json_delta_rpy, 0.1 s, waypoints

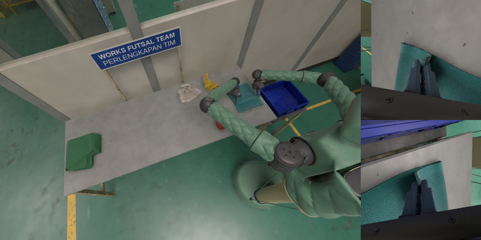R 710 -155 850, -60 -1 -80, -80 -2 60, 4. L 703 74 851, -61 -1 -79, 79 1 -61, 4. Base. Camera 35 746 2160, 47 -7 -88, -31 -95 -9

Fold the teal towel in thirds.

{"right": {"position": {"x": 17.5, "y": -0.5, "z": -18.4}, "rotation": {"roll": -0.2, "pitch": 3.8, "yaw": 0.0}, "grip": 0.00}, "left": {"position": {"x": 17.6, "y": 0.2, "z": -18.6}, "rotation": {"roll": 0.0, "pitch": 3.2, "yaw": 0.0}}, "base": {"forward": 0.1, "left": 0.0, "turn_left": 0.0}}
